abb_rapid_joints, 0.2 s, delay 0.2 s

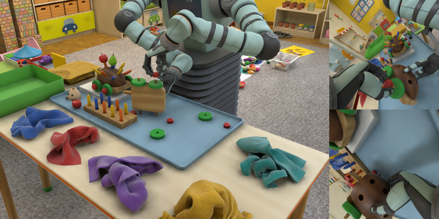R joints 92 -1 -106 90 50 -111 -20, 471 134 81, 97 15 21, 20 4 -98, 34, tips 12 7 104, 12 68 105, 5 38 53. L joints 54 62 -30 109 112 -86 10, 502 182 179, -1 0 -100, -43 90 1, 18, tips 13 -24 104, 20 -54 105, 6 -54 105. Torso joints 191. Base. Camera 1280 909 609, -66 -58 -47, -66 75 -1
T_ROB_R: MoveAbsJ [92.2,-0.8,-106.0,89.5,50.1,-111.1,-20.3], vmax, fine, tool0;
T_ROB_R: g_MoveTo 33.7;
T_ROB_R: Set_thumb [12.4,6.5,104.4];
T_ROB_R: Set_index [12.2,68.0,104.5];
T_ROB_R: Set_middle [5.2,37.7,52.9];
T_ROB_L: MoveAbsJ [54.4,61.6,-29.9,109.3,111.9,-85.9,9.8], vmax, fine, tool0;
T_ROB_L: g_MoveTo 17.7;
T_ROB_L: Set_thumb [12.5,-24.0,104.1];
T_ROB_L: Set_index [19.7,-54.4,105.1];
T_ROB_L: Set_middle [5.7,-54.1,104.9];
Set_torso [191.4];
Set_base [0.0,0.0,0.0];

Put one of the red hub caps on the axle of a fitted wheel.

T_ROB_R: g_MoveTo 19.0;
T_ROB_R: Set_thumb [13.9,36.5,98.4];
T_ROB_R: Set_index [14.8,43.9,100.7];
T_ROB_L: MoveAbsJ [52.8,60.8,-29.4,107.9,112.3,-84.7,7.7], vmax, fine, tool0;
T_ROB_L: g_MoveTo 3.1;
T_ROB_L: Set_thumb [13.5,-33.9,101.5];
T_ROB_L: Set_index [19.0,-49.5,103.9];
T_ROB_L: Set_middle [5.5,-48.8,103.1];
Set_base [0.0,0.2,0.0];
